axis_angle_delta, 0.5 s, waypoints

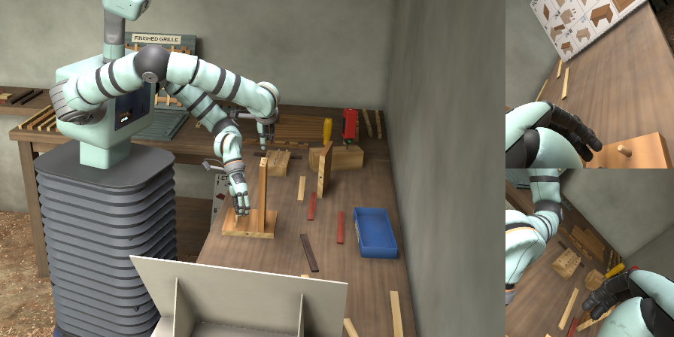R 538 17 282, -2 12 -99, -17 98 12, 45, tips 13 10 104, 18 68 106, 4 67 105. L 475 -25 64, 6 -5 -100, -76 64 -7, 18, tips 12 -24 105, 18 -54 105, 3 -55 105. Base. Camera 1110 -1415 893, -36 84 -41, 92 40 2

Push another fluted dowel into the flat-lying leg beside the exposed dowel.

right position: 0.0 0.1 0.0; rotation: 0.52 0.86 -0.01 0.4; gripper: 4.4; thumb: 0.0 0.0 0.1; index: 0.0 0.0 0.0; middle: 0.0 0.0 0.0
left position: -0.2 0.1 -2.6; rotation: -0.41 -0.91 0.07 0.1; gripper: 1.7; thumb: 0.0 0.0 0.0; index: 0.0 0.0 0.0; middle: 0.0 0.0 0.0
base: 0.0 0.0 0.0
